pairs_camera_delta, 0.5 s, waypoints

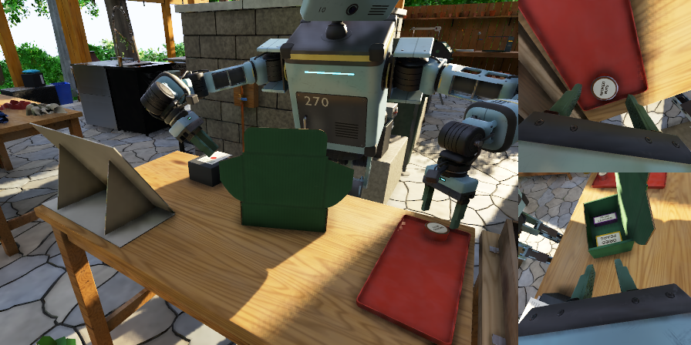R -141 -68 920, 71 69 18, -17 41 -90, 37. L 469 109 807, 1 91 42, -33 -39 86, 80. Base. Camera 511, -1 -91 -42

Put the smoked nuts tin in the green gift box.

R: position x=+0 y=+0 z=+0 | L: position x=+1 y=+45 z=+21 rotation rx=+0.1 ry=-0.1 rz=-0.1 grip=-11 | base forward=+0 left=+0 turn_left=+0.0
